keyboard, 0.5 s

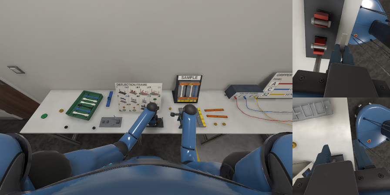R 271 764 296, 0 100 0, 0 0 -100, 54. L 42 803 306, 1 99 -14, 5 -14 -99, 9. Base. Head 0 54. Camera 897, 0 81 59, 100 0 0

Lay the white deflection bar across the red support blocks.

L> d10 f8 w44 e2 x9
